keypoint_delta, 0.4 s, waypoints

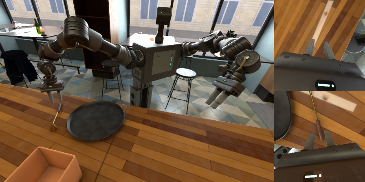R -465 490 619, 2 99 -10, -95 -1 -32, 34. L 340 330 434, -50 84 -23, 0 26 97, 32. Camera 556, 3 54 84, 100 -5 0

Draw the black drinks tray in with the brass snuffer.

R499434504500499500500499500 L500500500
